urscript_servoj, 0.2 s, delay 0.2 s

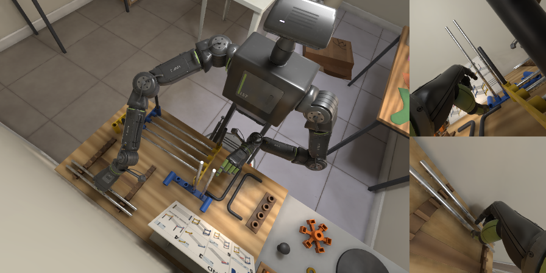R joints 73 34 -106 57 34 -42 56, 668 -358 53, 9 -41 -91, 100 0 10, 7, tips 15 31 125, 15 63 126, 6 43 74, -10 40 66, -22 39 60. L joints -1 33 -71 124 -76 -64 85, 340 40 121, 75 -13 -64, -63 11 -76, 50, tips 15 -3 124, 15 -91 125, 7 -44 74, -10 -41 66, -21 -39 59. Torso joints 453. Base. Camera 682 55 1037, -43 -17 -89, -55 83 11
servoj([1.2822, 0.5881, -1.8569, 0.9890, 0.5875, -0.7392, 0.9742]) # right
rq_move(236) # right
set_thumb([0.015, 0.031, 0.125]) # right
set_index([0.015, 0.063, 0.126]) # right
set_middle([0.006, 0.043, 0.074]) # right
set_ring([-0.010, 0.040, 0.066]) # right
set_little([-0.022, 0.039, 0.060]) # right
servoj([-0.0103, 0.5703, -1.2336, 2.1646, -1.3208, -1.1210, 1.4919]) # left
rq_move(123) # left
set_thumb([0.015, -0.003, 0.124]) # left
set_index([0.015, -0.091, 0.125]) # left
set_middle([0.007, -0.044, 0.074]) # left
set_ring([-0.010, -0.041, 0.066]) # left
set_little([-0.021, -0.039, 0.059]) # left
set_torso([0.453])
set_base([0.000, 0.000, 0.0000])

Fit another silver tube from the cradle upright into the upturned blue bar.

servoj([1.2737, 0.5777, -1.8566, 0.9684, 0.5722, -0.7417, 0.9811]) # right
set_middle([0.006, 0.044, 0.074]) # right
set_little([-0.021, 0.039, 0.060]) # right
rq_move(124) # left
set_thumb([0.016, -0.003, 0.124]) # left
set_index([0.016, -0.091, 0.125]) # left
set_middle([0.007, -0.044, 0.073]) # left
set_ring([-0.010, -0.041, 0.065]) # left
set_little([-0.021, -0.039, 0.060]) # left
set_base([0.000, 0.000, 0.0002])
